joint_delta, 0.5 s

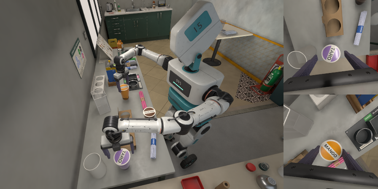R joints 108 71 -97 108 -81 98 -79, 414 -363 151, 0 0 -100, -89 -45 0, 93. L joints 99 9 -90 33 94 -98 -82, 636 165 166, 0 0 -100, -96 28 0, 116. Torso joints 328. Base. Camera 644 498 862, -31 -67 -68, -89 46 -5

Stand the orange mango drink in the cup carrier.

R527275545392567531872494 L500501500502500501501500 B500500500
